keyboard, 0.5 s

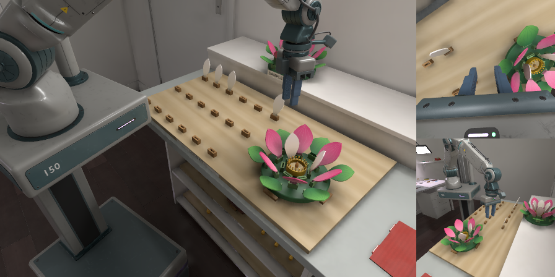R 217 396 656, 2 99 -11, 26 -11 -96, 32. Base. Camera 549, -1 63 77, 100 2 0

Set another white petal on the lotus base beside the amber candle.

> d4 f4 w55 k3 e35 x9
